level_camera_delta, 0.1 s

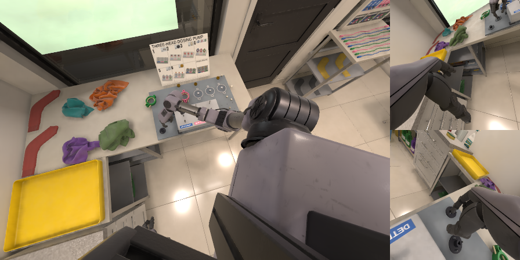R -185 844 327, 0 100 -1, -77 -1 -64, 16, tips 15 25 124, 22 69 126, 5 43 74, -11 40 66, -27 37 59. L -164 710 -249, 0 100 -1, 78 0 -63, 96, tips 15 12 123, 26 -105 124, 5 -106 125, -16 -106 122, -40 -102 103. Base. Camera 1732, 0 95 31, 100 0 0

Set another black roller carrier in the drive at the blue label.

R455520479501506500499t500501500i500500500m500500500r500500500l500501500 L500500500500500500500 B500500500
